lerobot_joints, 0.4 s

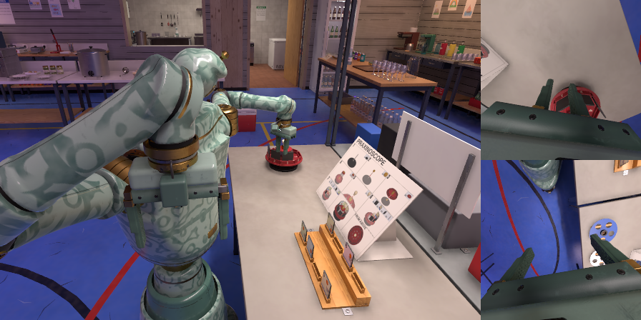R joints 168 73 -117 114 -127 161 -149, 323 -374 420, 2 0 -100, 85 53 1, 110. L joints 100 124 -92 124 124 -109 104, 213 547 160, 0 1 -100, -93 36 0, 30. Torso joints 295. Base. Camera 545 -661 715, -37 82 -44, 91 41 0
{"right_j1.pos": 168.5, "right_j2.pos": 73.0, "right_j3.pos": -117.0, "right_j4.pos": 114.1, "right_j5.pos": -127.2, "right_j6.pos": 161.4, "right_j7.pos": -148.9, "right_grip.pos": 100, "left_j1.pos": 100.0, "left_j2.pos": 124.2, "left_j3.pos": -91.6, "left_j4.pos": 124.2, "left_j5.pos": 123.6, "left_j6.pos": -109.1, "left_j7.pos": 103.8, "left_grip.pos": 27, "t1.pos": 295.0, "forward.pos": 0.0, "left.pos": 0.0, "turn_left.pos": 0.0}

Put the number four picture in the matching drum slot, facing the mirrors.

{"right_j1.pos": 168.3, "right_j2.pos": 73.2, "right_j3.pos": -116.9, "right_j4.pos": 114.2, "right_j5.pos": -127.2, "right_j6.pos": 161.3, "right_j7.pos": -148.8, "right_grip.pos": 100, "left_j1.pos": 102.5, "left_j2.pos": 110.5, "left_j3.pos": -95.4, "left_j4.pos": 132.0, "left_j5.pos": 122.5, "left_j6.pos": -108.3, "left_j7.pos": 93.4, "left_grip.pos": 27, "t1.pos": 295.7, "forward.pos": 0.0, "left.pos": 0.0, "turn_left.pos": 0.0}
